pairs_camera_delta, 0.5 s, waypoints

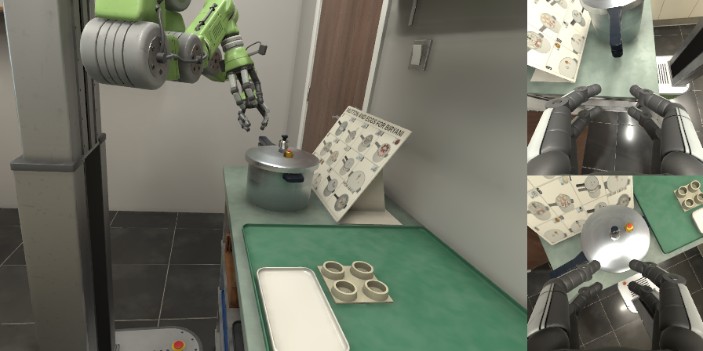R -34 -208 979, 32 92 21, -26 30 -92, 40, tips 19 -28 147, 18 28 147, -18 28 146, -18 -28 146. L -31 -193 1319, 16 93 -34, -98 11 -18, 40, tips 18 28 147, 18 -28 147, -18 -28 146, -18 28 146. Base. Camera 409, 10 -94 -33

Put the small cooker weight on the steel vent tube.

done
